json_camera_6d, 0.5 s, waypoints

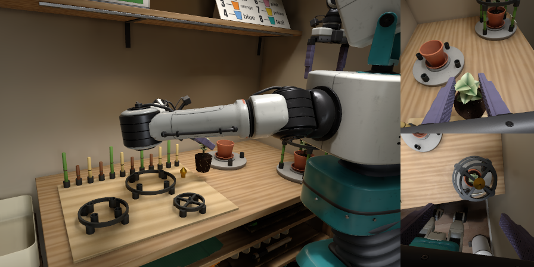R 463 -216 1002, -5 96 28, 96 -3 28, 128. L 27 42 1030, 63 45 63, 59 25 -77, 43. Base. Camera 483, 5 -96 -28
{"right": {"position": [0.463, -0.216, 1.002], "rotation": [-0.277, -0.282, 0.918, 0.960, -0.034, 0.279], "gripper": 0.128}, "left": {"position": [0.027, 0.042, 1.030], "rotation": [0.507, -0.855, 0.105, 0.586, 0.253, -0.770], "gripper": 0.043}, "base": [0.000, 0.000, 0.000]}

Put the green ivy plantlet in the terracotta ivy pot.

{"right": {"position": [0.463, -0.216, 1.002], "rotation": [-0.277, -0.282, 0.918, 0.960, -0.034, 0.279], "gripper": 0.128}, "left": {"position": [0.089, -0.066, 1.149], "rotation": [0.413, -0.890, 0.195, 0.761, 0.220, -0.610], "gripper": 0.033}, "base": [0.000, 0.000, 0.000]}
